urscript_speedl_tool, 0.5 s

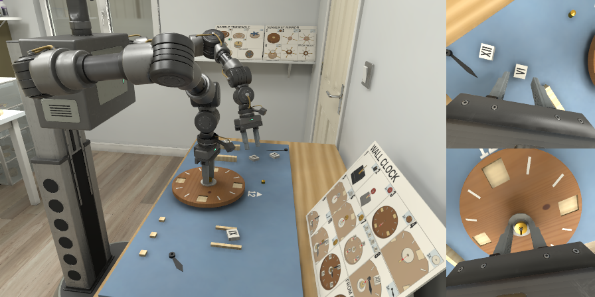R -48 504 900, 0 100 0, -34 0 -94, 34. L 124 494 1158, 19 94 -28, -83 0 -56, 46. Camera 566, 0 40 92, 100 0 0

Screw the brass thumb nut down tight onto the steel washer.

speedl(in_tool([0.000, 0.001, 0.000, 0.01, 0.00, -2.08]), a=5) # right
rq_move(177) # right
speedl(in_tool([0.000, 0.000, 0.000, 0.00, 0.00, 0.00]), a=5) # left
rq_move(147) # left
